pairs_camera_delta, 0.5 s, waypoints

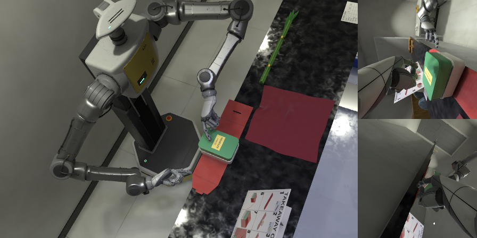R 25 306 1486, 89 38 -25, 45 -83 33, 0, tips 27 85 102, 31 118 131, 5 44 71, -11 41 63. L 185 39 1431, 67 70 24, 61 -71 36, 0, tips 27 -85 102, 31 -119 131, 5 -44 70, -11 -40 64. Base. Camera 1451, -17 -44 -88

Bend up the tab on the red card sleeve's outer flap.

R: position x=+14 y=+3 z=-30 rotation rx=+0.1 ry=-0.4 rz=+0.0 thumb thumb_x=+0 thumb_y=+0 thumb_z=+0 middle middle_x=+0 middle_y=+0 middle_z=-1 ring ring_x=+0 ring_y=+0 ring_z=+0 | L: position x=-52 y=+105 z=-22 rotation rx=-2.2 ry=-11.5 rz=-12.1 thumb thumb_x=+0 thumb_y=+0 thumb_z=+0 index index_x=+0 index_y=-1 index_z=+0 middle middle_x=+0 middle_y=+0 middle_z=+0 ring ring_x=+0 ring_y=+0 ring_z=+1 | base forward=+0 left=+0 turn_left=+0.0
